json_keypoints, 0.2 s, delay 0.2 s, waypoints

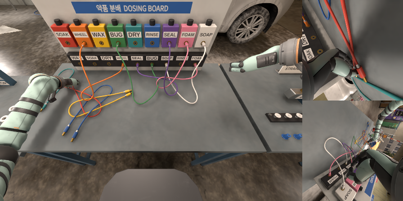R 496 -305 1076, 80 -1 -59, -18 95 -27, 0, tips 15 32 90, 16 48 92, 5 37 62. L 628 475 847, 55 58 -60, -55 79 27, 10, tips 11 -26 106, 15 -49 92, 3 -50 105. Base. Head 0 45. Camera 155 0 1328, 59 0 -81, 0 -100 0
{"right": {"points": [399.5, -304.1, 1146.9, 497.8, -314.9, 1078.4, 494.2, -296.0, 1073.0], "thumb": [14.7, 31.6, 90.1], "index": [15.7, 47.7, 91.6], "middle": [5.4, 36.6, 62.4]}, "left": {"points": [561.6, 404.8, 918.2, 619.6, 486.9, 850.8, 636.3, 462.7, 842.6], "thumb": [10.9, -26.1, 105.6], "index": [15.2, -48.8, 92.2], "middle": [3.5, -49.5, 105.4]}, "base": [0.0, 0.0, 0.000], "head": [0.000, 0.785]}

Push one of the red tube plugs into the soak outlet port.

{"right": {"points": [399.7, -304.0, 1146.9, 498.1, -314.8, 1078.3, 494.4, -295.9, 1073.0], "thumb": [14.0, 31.3, 90.1], "index": [15.3, 48.8, 91.9], "middle": [5.3, 36.4, 62.5]}, "left": {"points": [563.0, 405.2, 918.5, 623.4, 483.2, 849.4, 634.3, 467.4, 843.9], "thumb": [13.9, -30.1, 104.6], "index": [15.1, -48.0, 92.0], "middle": [3.7, -49.2, 105.3]}, "base": [0.0, -0.3, 0.000], "head": [-0.003, 0.785]}
